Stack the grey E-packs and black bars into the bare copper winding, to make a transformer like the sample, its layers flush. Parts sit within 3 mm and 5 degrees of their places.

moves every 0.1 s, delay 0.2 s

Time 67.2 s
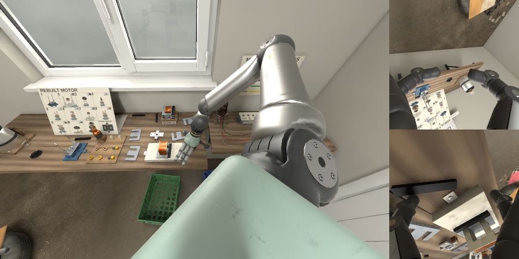C549 R491666352470594487458474413112t500434645i523600632m500564647r477598633e562540360 L339624237440577522421446470038t500529629i523397629m500473631r477399631e381554148 E455549

R509487489502501499500t500510500m500489500
R518491482503501498500m500489500
R525495476505500498500t500506500m500488499
R529497472506500497500t500506500m500488494
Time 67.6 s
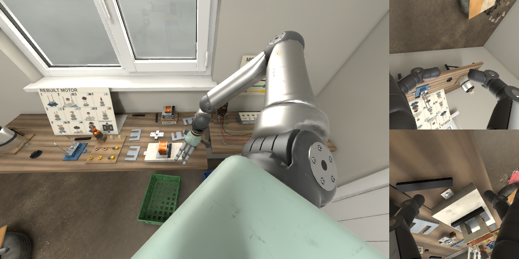C549 R493660349471595489457477413091t500444645i523599633m500553647r477601630e566537358 L339624237440577522421446470038t500529629i523397629m500473631r477399631e381554148 E455549

R530497470506501497500t500507500m500488489
R529496471506500497500t500508498m500489486
R529495472507497496500t500509495m500490489
R521493485508492495500t500509492m500491494
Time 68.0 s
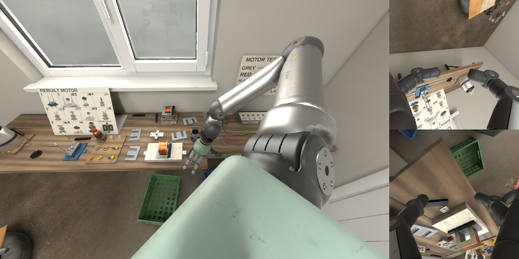C549 R505659337474597497456486412069t500450645i523599633m500537639r477602630e578539354 L339624237440577522421446470038t500529629i523397629m500473631r477399631e381554148 E455549

R506493504508486494500t500509490m500490498
R495494516506481494500t500509488m500495500
R489496520503479495500t500509491m500495500
R487496522502479496500t500508495m500497500
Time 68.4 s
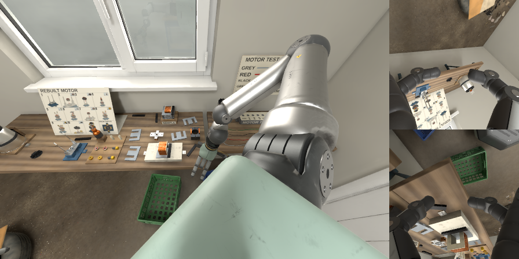C549 R511656334481598505470499405045t500462636i523599633m500525631r477602630e579538352 L339624237440577522421446470038t500529629i523397629m500473631r477399631e381554148 E455549

R485496524502478497500t500507498m500497500
R485497524502478497500t500506500
R485498525502479497500t500506500
R486500525501479496500t500504500m500498499
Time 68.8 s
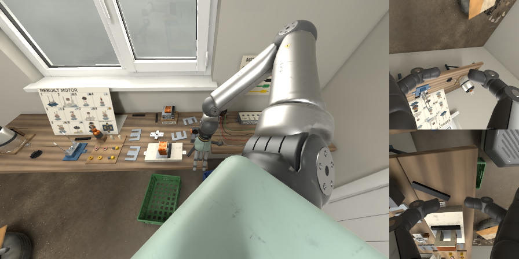C549 R505655344485599503502504400032t500472628i523599633m500522631r477602630e569531356 L339624237440577522421446470038t500529629i523397629m500473631r477399631e381554148 E455549

R487501524501479496500t500505499i500501499m500493497r500498501
R488502523501478497500t500501500i500504496m500501500r500501499
R491504519501479497500t500501500i500504497m500499500r500501499
R496506516501479497500i500503498m500503501
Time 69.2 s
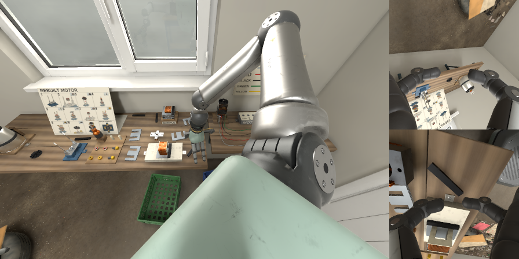C549 R500655354490599501531504405025t500476629i523598633m500519630r477601631e557527358 L339624237440577522421446470038t500529629i523397629m500473631r477399631e381554148 E455549

R500508513501479497500i500504496m500502501r500504496
R504510508501479497500
R507511505501479496500i500503497
R508511503501481497500r500503498
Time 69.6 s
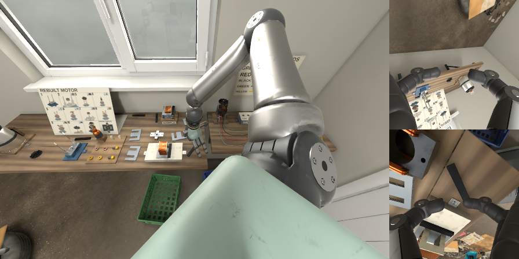C549 R498659362495600500564503423025t500477629i523600632m500520630r477600632e547526359 L339624237440577522421446470038t500529629i523397629m500473631r477399631e381554148 E455549

R508510502500484498500
R506510501500489498500r500503497
R504511500500494499500r500501499
R502509499i500504496
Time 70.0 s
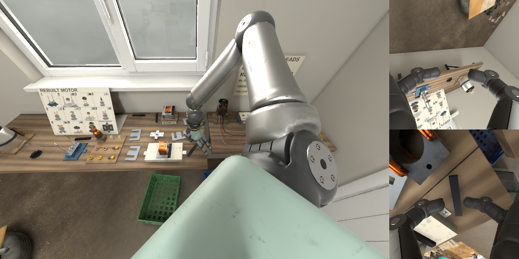C549 R501664363499600500582500443026t500477629i523600632m500521631r477602630e542527360 L339624237440577522421446470038t500529629i523397629m500473631r477399631e381554148 E455549

hold
hold
R501500500501500500500 Le500505502
R502503501501500501500
